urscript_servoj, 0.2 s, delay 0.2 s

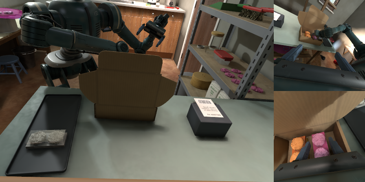R joints 101 21 -109 99 -120 98 122, 539 -154 58, 49 -50 -72, -71 -71 1, 61. L joints 24 39 12 123 -75 83 -6, 400 187 211, 29 -91 -29, -86 -38 33, 110. Torso joints 263. Base. Camera 938 -528 463, -52 65 -55, 73 67 11
servoj([1.7555, 0.3709, -1.8944, 1.7213, -2.0875, 1.7164, 2.1322]) # right
rq_move(113) # right
servoj([0.4234, 0.6869, 0.2054, 2.1495, -1.3037, 1.4551, -0.1007]) # left
rq_move(0) # left
set_torso([0.263])
set_base([0.000, 0.000, 0.0000])

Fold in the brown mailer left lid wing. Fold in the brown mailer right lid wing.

servoj([1.7777, 0.3715, -1.8755, 1.7333, -2.0659, 1.7389, 2.1256]) # right
servoj([0.4212, 0.7095, 0.2032, 2.1745, -1.3318, 1.4535, -0.0778]) # left
rq_move(93) # left
set_base([0.000, 0.000, 0.0002])
